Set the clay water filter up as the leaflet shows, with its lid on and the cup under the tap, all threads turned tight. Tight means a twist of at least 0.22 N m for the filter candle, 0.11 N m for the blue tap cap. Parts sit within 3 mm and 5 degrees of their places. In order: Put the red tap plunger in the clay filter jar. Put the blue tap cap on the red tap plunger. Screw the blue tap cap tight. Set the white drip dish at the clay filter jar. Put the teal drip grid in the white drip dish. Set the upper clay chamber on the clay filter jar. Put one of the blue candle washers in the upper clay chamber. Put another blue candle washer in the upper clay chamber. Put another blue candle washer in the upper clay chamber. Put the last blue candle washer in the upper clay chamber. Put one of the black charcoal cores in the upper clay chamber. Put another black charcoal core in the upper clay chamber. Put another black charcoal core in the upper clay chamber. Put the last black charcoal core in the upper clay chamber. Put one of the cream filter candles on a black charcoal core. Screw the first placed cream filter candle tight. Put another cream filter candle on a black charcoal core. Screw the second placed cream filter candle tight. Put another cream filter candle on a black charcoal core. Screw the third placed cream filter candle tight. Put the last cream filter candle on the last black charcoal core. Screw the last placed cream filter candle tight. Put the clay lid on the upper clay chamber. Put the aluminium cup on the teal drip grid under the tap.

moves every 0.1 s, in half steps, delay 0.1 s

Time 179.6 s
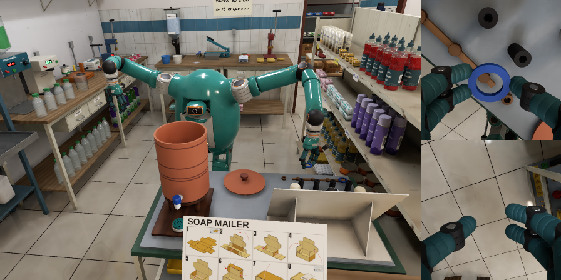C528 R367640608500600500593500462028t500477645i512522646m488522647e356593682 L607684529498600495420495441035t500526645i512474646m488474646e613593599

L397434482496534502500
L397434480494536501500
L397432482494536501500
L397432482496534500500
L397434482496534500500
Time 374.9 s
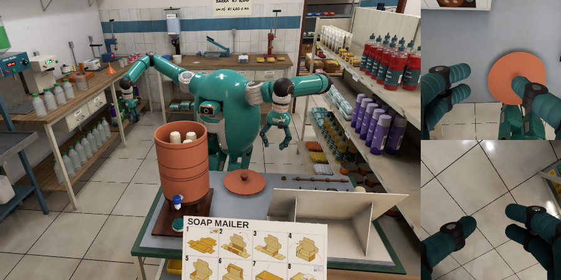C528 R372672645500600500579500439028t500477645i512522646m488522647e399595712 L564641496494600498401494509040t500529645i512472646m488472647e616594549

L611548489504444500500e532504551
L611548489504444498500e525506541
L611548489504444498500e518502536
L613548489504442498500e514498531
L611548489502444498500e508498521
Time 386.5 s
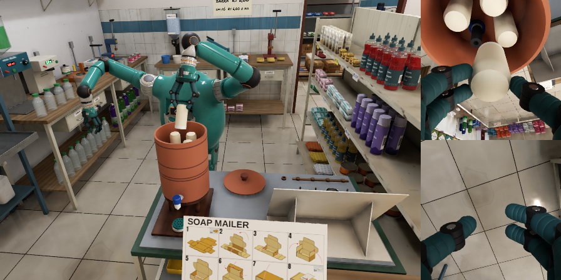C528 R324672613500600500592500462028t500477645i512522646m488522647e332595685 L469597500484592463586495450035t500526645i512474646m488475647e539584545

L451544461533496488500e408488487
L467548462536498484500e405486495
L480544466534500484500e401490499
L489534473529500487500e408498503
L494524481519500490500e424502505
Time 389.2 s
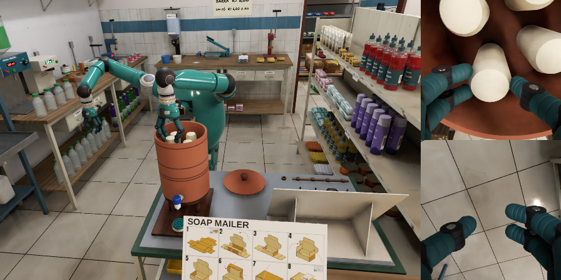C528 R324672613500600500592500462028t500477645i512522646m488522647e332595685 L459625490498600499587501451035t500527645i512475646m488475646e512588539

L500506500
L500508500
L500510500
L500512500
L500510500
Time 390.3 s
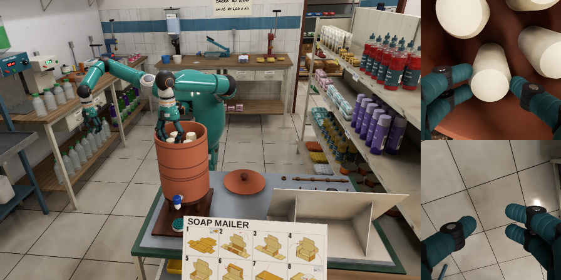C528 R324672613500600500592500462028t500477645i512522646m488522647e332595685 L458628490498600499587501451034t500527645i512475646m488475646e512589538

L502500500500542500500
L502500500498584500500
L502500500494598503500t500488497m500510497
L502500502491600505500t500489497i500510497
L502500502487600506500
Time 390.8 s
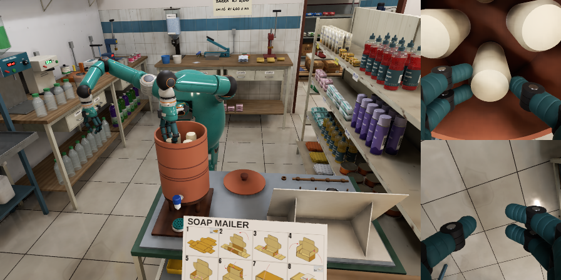C528 R324673613500600500592500462028t500477645i512522646m488522647e332595685 L458628490496600498544500410035t500527645i512475646m488475646e514590538

L504500502484600504500i500509498m500509498
L502500502486600500500
L502500500487600495500t500489497i500508498
L502502498489600493500m500508498
L502502500491600493500i500507498
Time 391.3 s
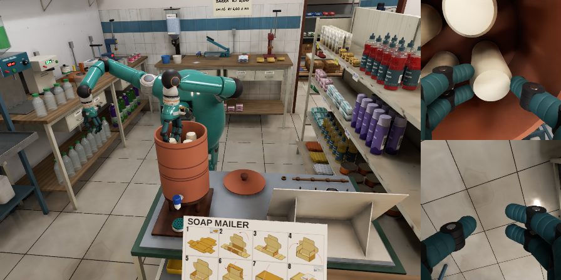C528 R324672613500600500592500462028t500477645i512522646m488522647e332595685 L459627490491599493453489413034t500527645i512476646m488476646e520593538

L500502500491600493500
L500502500489600493500
L500502500489600493500
L500502500489600493500
L500502500489600493500
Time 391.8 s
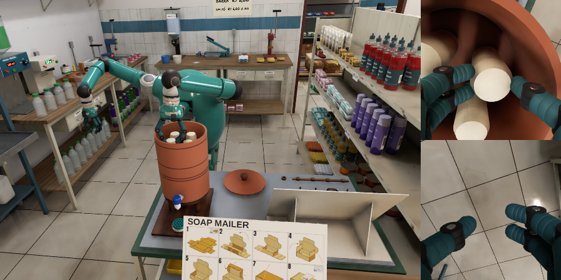C528 R324673613500600500592500462028t500477645i512522646m488522647e332595685 L459627490491599493401490489033t500527646i512477645m488476646e519594537

L500502500491598493500
L500502502491600493500
L502502502491600493500
L502504502489600493500
L502504502489600493500
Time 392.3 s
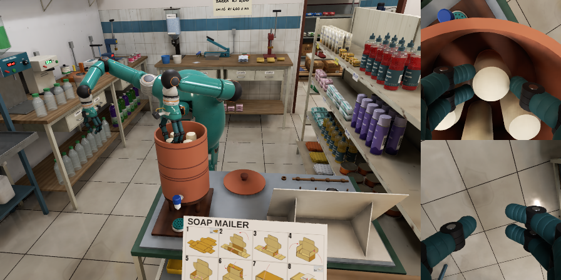C528 R324673613500600500592500462028t500477645i512522646m488522647e332595685 L458627490491599494433499575032t500526645i512477645m488476646e519595537

L504504500491600491500
L504504500491598491500e500498500
L504504500489598493500
L504504500489600493500
L504506498489600493500t500492499
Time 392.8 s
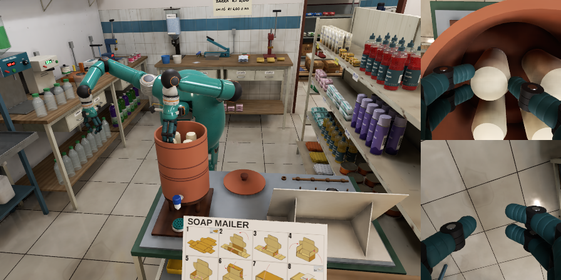C528 R324673613500600500592500462028t500477645i512522646m488522647e332595685 L458627490491599493523508597031t500525645i512477646m488476646e519596536

L502506498491592493500
L502506498493556495500
L502506498498520498500
hold
hold
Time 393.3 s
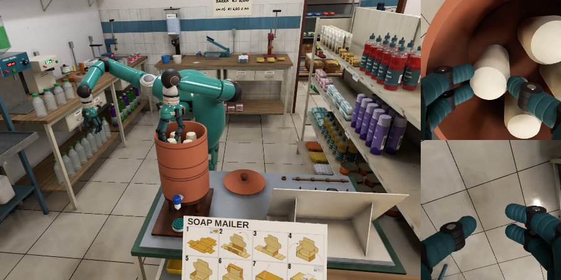C528 R324673613500600500592500462028t500477645i512522646m488522647e332595685 L459627490491599494570511571031t500524645i512476646m488476646e519596536

L502504498t500495499i500506499m500507499
L502500498500492500500t500498500i500502500m500502500
L502498498502456502500t500501500i500499500m500499500
L502494498507418505500t500502500i500498500m500498500
L502496498507402507500t500502500
L500498500509398507500
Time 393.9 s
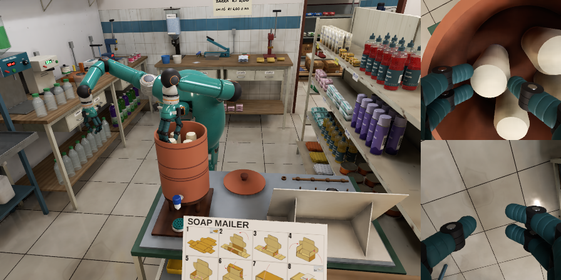C528 R324673613500600500592500462028t500477645i512522646m488522647e332595685 L459626490492599494544509589034t500526645i512475646m488475647e518596536

L498498500509398507500
L498498500509400507500
L500500500509400507500
L500500500509398507500
L500500500509400507500
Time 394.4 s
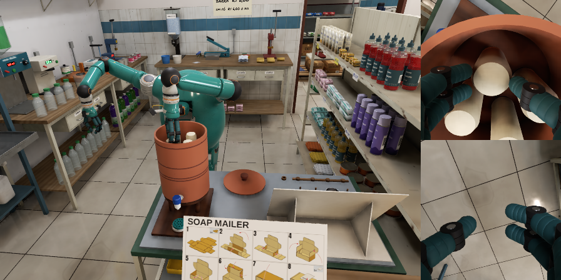C528 R324672613500600500592500462028t500477645i512522646m488522647e332595686 L459626490492599493451502587036t500527645i512474646m488474647e518595537

L500500500509400507500
L500500500509400507500e502490504
L500500500509400507500
L500500500509398509500
L500502498511398509500t500501500
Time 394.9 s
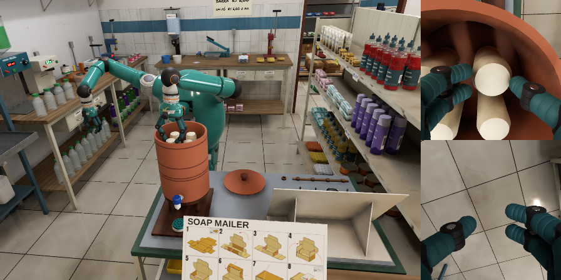C528 R324672613500600500592500462028t500477645i512522646m488522647e332594686 L459626490492599493401492510036t500527645i512474646m488474647e519593537

L500502498511400507500i500499500m500499500
L500500500511400507500
L500498502509400507500
L500500500509398507500t500501500
L500500500511398507500
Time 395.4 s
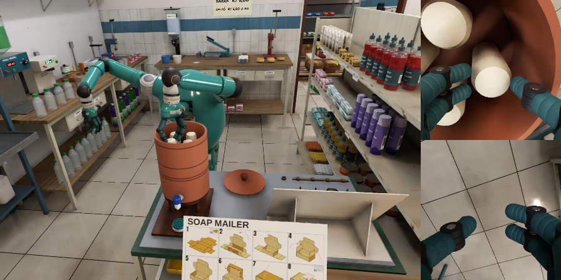C528 R324672613500600500592500462028t500477645i512522646m488522647e332595685 L459626490491599493437489423037t500528645i512473646m488473647e519592538

L500500500511400507500
L500500500509400507500
L500500500509400507500i500499500
L500500500511400507500
L500500500511400507500
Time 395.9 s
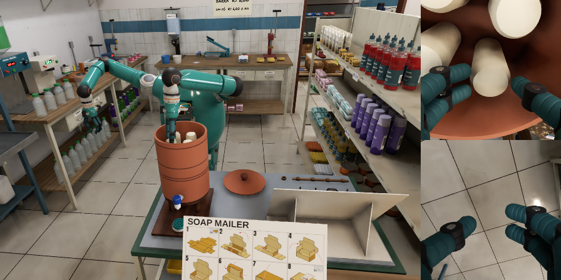C528 R324672613500600500592500462028t500477645i512522646m488522647e332595685 L459626490490599493528496404038t500529645i512473646m488473647e520591538

L498500500509398507500
L500500500509400507500
L500504500511400507500
L500506500511398507500e503490506
L500508500509400507500
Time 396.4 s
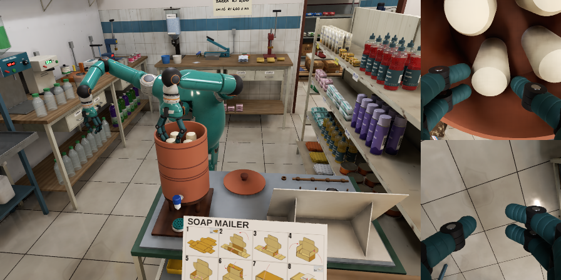C528 R324672613500600500592500462028t500477645i512522646m488522647e332595685 L459626490491599493595506469039t500529645i512472646m488473647e520590539

L500506498509406507500
L500504500507442505500
L500502500
Lm500499500
L500502498500500500500
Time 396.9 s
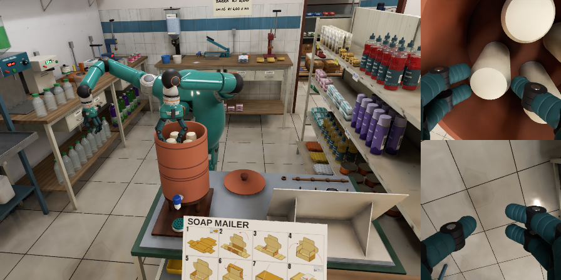C528 R324672613500600500592500462028t500477645i512522646m488522647e332595685 L459627490491599493594511532039t500529645i512472646m488473647e520588539

Lt500496500i500503500m500504500
Li500510500m500505500
Lt500495500
Lt500499500i500499500m500501500
Lt500495498i500500499m500502499
Lt500491497i500503498m500505498
L500500500498506498500
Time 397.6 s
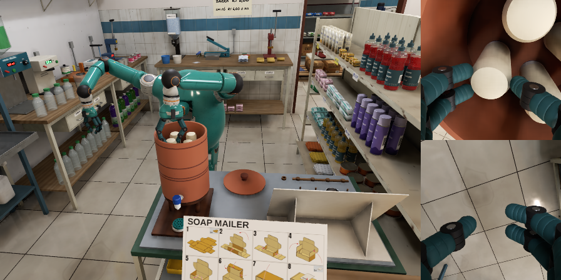C528 R324672613500600500592500462028t500477645i512522646m488522647e332595685 L459627490491599493594511532035t500527646i512474647m488475647e520588539

L500500500496542496500t500492498i500505499m500506499
L500500500491582495500
L500500500491598493500i500506499
L500500500491600491500
L498500502489600491500m500507498
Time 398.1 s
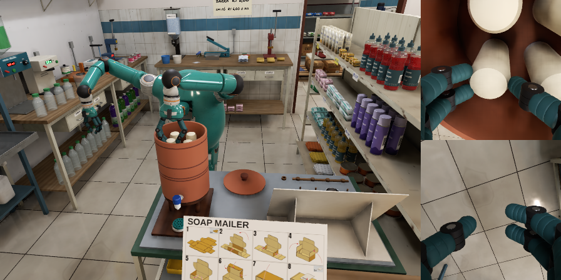C528 R324672613500600500592500462028t500477645i512522646m488522647e332595685 L459627490491599492598508481033t500525645i512475646m488476647e520589539

L500502502489600493500t500493498
L502502502491602493500t500492498i500506499
L502502500491600491500
L502502500489600491500
L502502502489600491500
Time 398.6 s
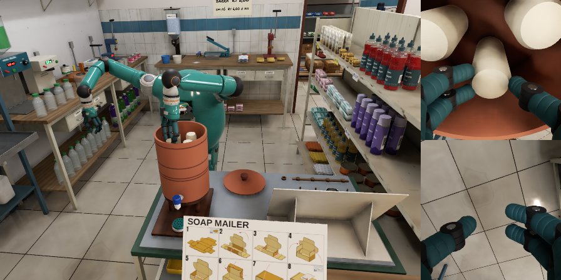C528 R324672613500600500592500462028t500477645i512522646m488522647e332595685 L458627490490599493541497409031t500525645i512476646m488477646e520591538

L502504500489602491500
L502504500489602491500
L502504500489600493500
L502504498489602493500
L502504498489602491500
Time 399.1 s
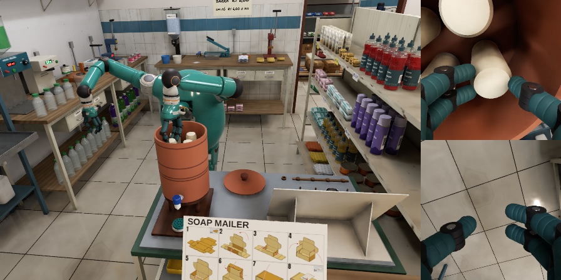C528 R324673613500600500592500462028t500477645i512522646m488522647e332595685 L459627490490599493448488415031t500526645i512477646m488478645e520593537

L502504498489602491500
L500504498489600493500
L500504498489600493500e502500500
L500504500489600493500
L500504500489600493500
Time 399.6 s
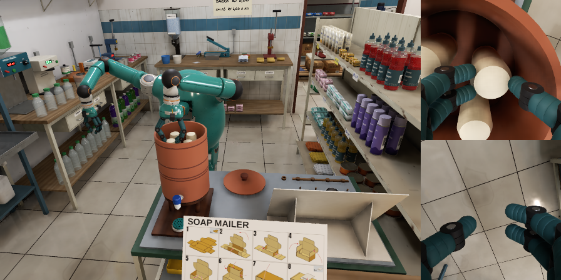C528 R324673613500600500592500462028t500477645i512522646m488522647e332595685 L459627490490599493401490496031t500526645i512478646m488478645e520594537

L500504500489602491500
L500506500489602491500
L502506500491602493500
L502506500491602491500
L502506500489600491500
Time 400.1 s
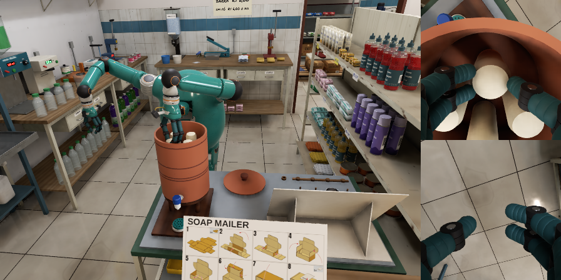C528 R324672613500600500592500462028t500477645i512522646m488522647e332595685 L458627490490599493440500580030t500524645i512477646m488477646e519595537

L502506498489600491500
L502506498489600491500
L502506498491600493500
L502506498491602493500
L502506498489594493500
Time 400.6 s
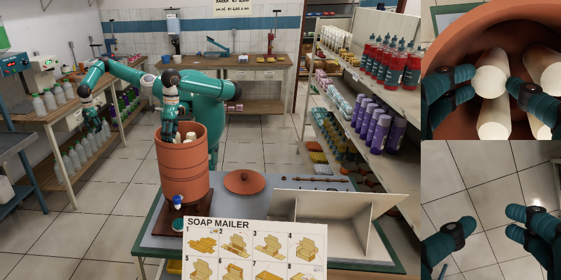C528 R324672613500600500592500462028t500477645i512522646m488522647e332595685 L459627490491599493531509595029t500523644i512477646m488477646e519596536

L502506498491558495500
hold
L500506496
L500506496500500500500
Lt500497500i500504499m500505499
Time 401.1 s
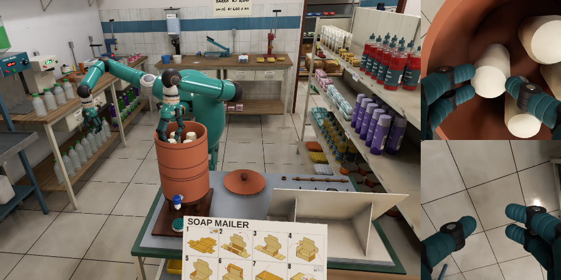C528 R324672613500600500592500462028t500477645i512522646m488522647e332595685 L459627490491599492570512571028t500523644i512477646m488477646e519596536

Lt500498500i500502499m500504499
Lt500499500m500503499
L500504498t500499500i500501500m500501500
L500500498500492500500t500501500i500499500m500499500
L500498498504456504500t500502500i500498500m500498500
L500496498507418507500t500502500i500497500m500497500
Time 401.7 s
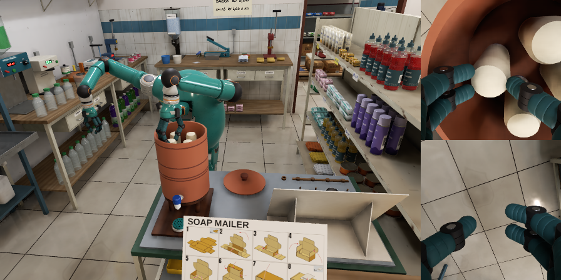C528 R324673613500600500592500462028t500477645i512522646m488522647e332595685 L459627490492599493565511575031t500524644i512476646m488476647e519596536

L500496500509402507500
L500496500509398507500t500501500
L500500500511398507500e500490504
L500502500511400509500t500502501i500499500m500499500
L500500500509398509500t500502501
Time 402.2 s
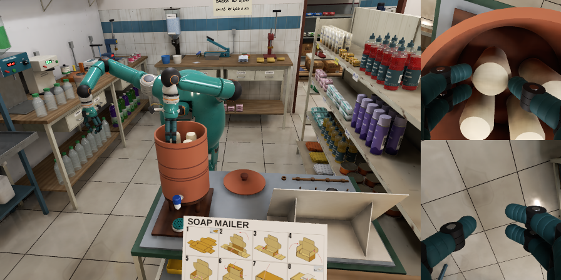C528 R324672613500600500592500462028t500477645i512522646m488522647e332595686 L459626490492599493478505597035t500526644i512474646m488473647e519595537

L500500498509400507500t500502501
L500500500511400507500
L500502500511400507500t500501500
L500502500509398507500
L500500500509400507500
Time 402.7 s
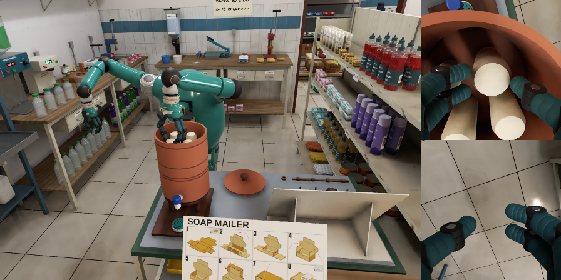C528 R324672613500600500592500462028t500477645i512522646m488522647e332595685 L459626490491599493407494537038t500528645i512473646m488473647e519594537

L500500500511400507500
L500500500511400507500
L500502500509400507500
L500500498509398507500
L500500500509400507500
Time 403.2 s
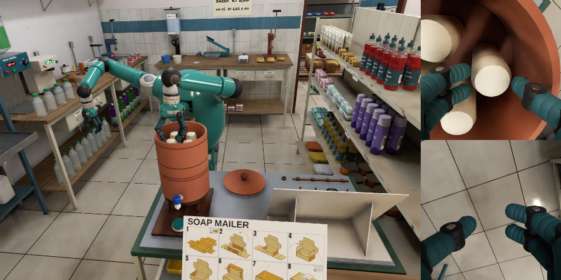C528 R324672613500600500592500462028t500477645i512522646m488522647e332595685 L459626490491599493417489445038t500529645i512473646m488473647e519593537

L498500500511398507500
L498500500511400507500
L500502500509400507500
L502502500509398507500
L500500500511400507500
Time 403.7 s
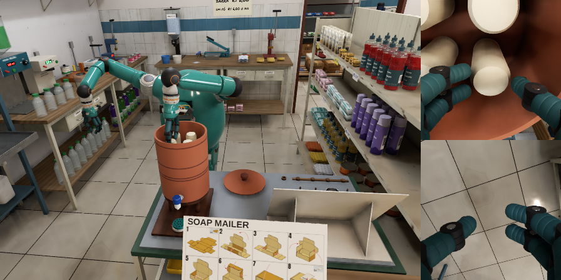C528 R324672613500600500592500462028t500477645i512522646m488522647e332595685 L459626490491599493499493400038t500529645i512473646m488473647e519592538

L498500500511400507500e501490506
L500502500509398507500
L500500500509398507500
L500502500511398507500
L500504500509400507500
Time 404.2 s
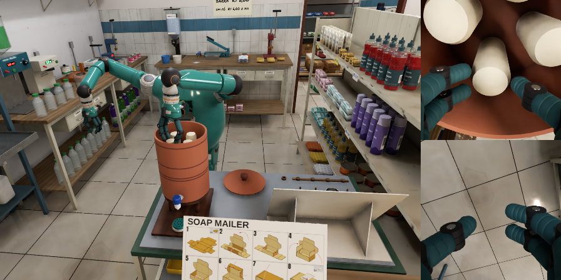C528 R324672613500600500592500462028t500477645i512522646m488522647e332595685 L459626490491599493582503443039t500529645i512473646m488473647e520590539

L500506498509398507500
L500506498509400509500
L498508500509406507500
L500504500506442503500
hold
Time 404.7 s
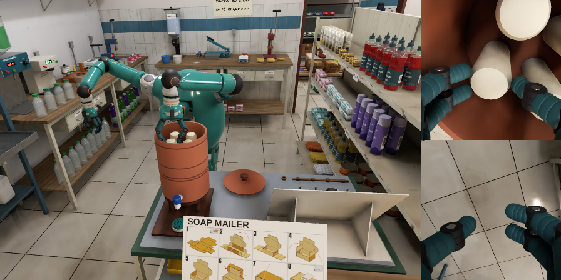C528 R324672613500600500592500462028t500477645i512522646m488522647e332595685 L459628490491599493595510529038t500529645i512473646m488474646e520589539

Lm500498500
Lm500497500
Lt500496500i500503500m500503500
Lt500491500i500504500m500504500
L498502500t500496500
L498502500t500501500i500501500m500499500
Lt500497499i500502500m500502500
Lt500492498i500504499m500504499
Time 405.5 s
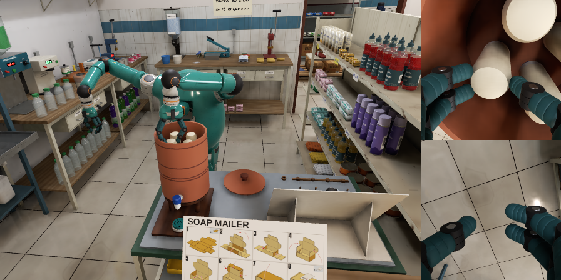C528 R324672613500600500592500462028t500477645i512522646m488522647e332595685 L459628490491599493594511532034t500527646i512475646m488476646e520589539

L500502500500506500500t500490498i500505499m500506499
L500502500496542498500m500505499
L498502500491582495500
L498502500491600493500
L498502500491602491500
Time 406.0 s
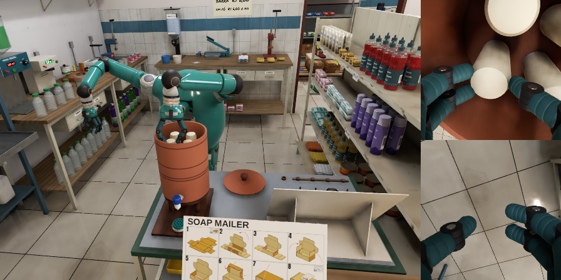C528 R324672613500600500592500462028t500477645i512522646m488522647e332595685 L459628490491599493600509501033t500526646i512476646m488477646e520589539

L498502500491602491500
L500502502491602493500
L500504502491602493500
L500504502489602491500
L500504502489602491500
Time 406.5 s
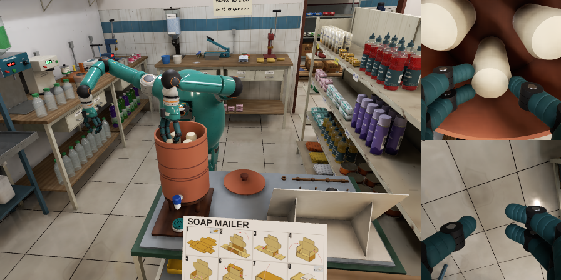C528 R324672613500600500592500462028t500477645i512522646m488522647e332595685 L458628490491599493558500419032t500526646i512476646m488477646e519591538

L502504500491602491500
L502504500491602491500e500500500
L502504500491602493500
L502506500489602493500
L502506498489602491500
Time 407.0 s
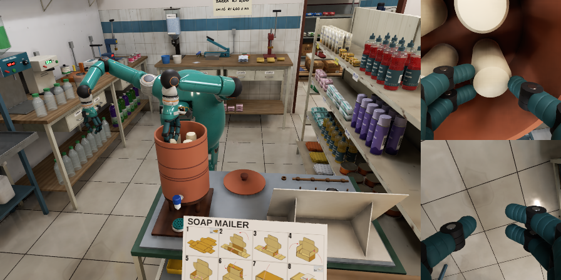C528 R324673613500600500592500462028t500477645i512522646m488522647e332595685 L458627490491599494466491407031t500525646i512477646m488478646e519592538

L502506498489600491500
L502506498489602493500
L502506498491602493500
L502506498489602493500
L500506498489600493500
